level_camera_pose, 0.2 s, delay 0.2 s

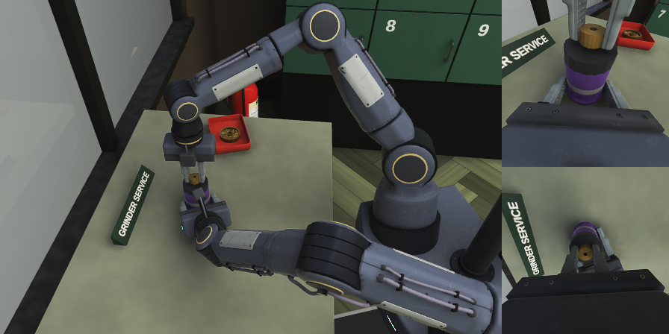R -144 742 704, 0 100 0, 100 0 -4, 25. L -142 830 696, -28 41 87, 95 0 31, 68. Base. Camera 845, -1 71 70, 100 1 0
R464685426500600500600500496025 L465707424472541587595500531068 B500500500

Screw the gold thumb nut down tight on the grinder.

R464686426500600500579501439000 L465708424472542586595500531059
